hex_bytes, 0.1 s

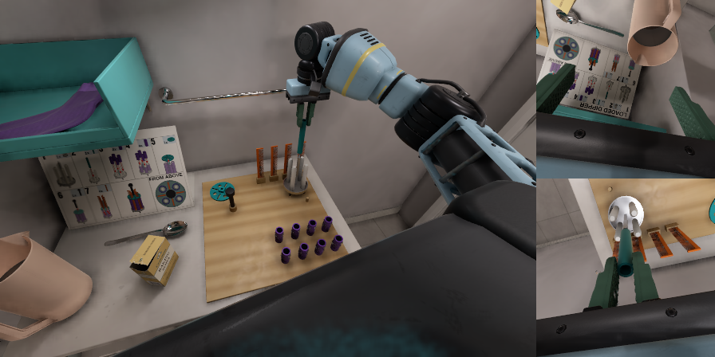R 108 327 566, 0 100 0, -97 0 -22, 17. L -449 211 107, -16 91 39, -93 0 -37, 110. Base. Camera 642, 0 71 70, 100 0 0

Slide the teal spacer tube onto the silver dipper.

800800816800800800E11800800800800800800000800800800
